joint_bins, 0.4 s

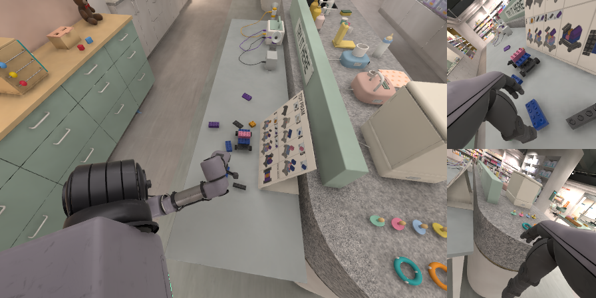R joints -33 81 136 32 -29 52, 411 -302 191, 11 24 -96, 94 30 18, 96, tips 15 -12 123, 26 105 124, 5 106 125, -16 106 122, -40 102 103. L joints -21 11 129 -21 -89 57, 318 386 67, 0 0 -100, -59 -81 1, 71, tips 15 -4 124, 24 -90 125, 5 -90 125, -11 -40 66, -27 -38 60. Torso joints 520. Base. Head 68 57. Camera 186 65 770, 20 50 -84, 93 -37 0

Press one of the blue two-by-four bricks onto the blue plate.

130 126 129 131 126 124 255 128 128 128 128 128 128 128 128 128 128 128 128 128 128 128 127 127 127 127 130 128 189 128 128 128 128 128 128 128 128 128 128 128 128 128 128 128 128 128 128 128 128 128
